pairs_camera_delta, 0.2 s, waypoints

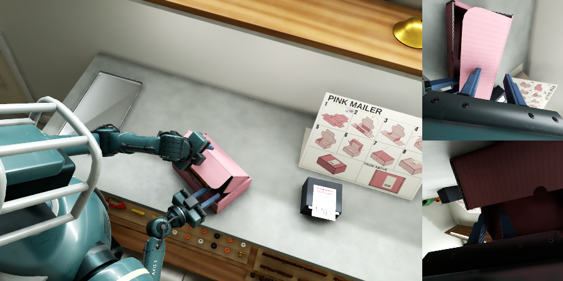R 4 167 1182, 75 -42 51, -63 -68 37, 26. L -21 41 1139, 39 11 91, 64 -74 -19, 46. Base. Camera 1186, 7 -54 -84

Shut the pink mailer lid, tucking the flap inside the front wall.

R: position x=-8 y=+2 z=+18 rotation rx=-4.0 ry=-3.9 rz=+0.5 | L: position x=+1 y=+0 z=+2 rotation rx=+0.2 ry=+0.2 rz=-0.3 grip=+1 | base forward=+0 left=+0 turn_left=+0.0
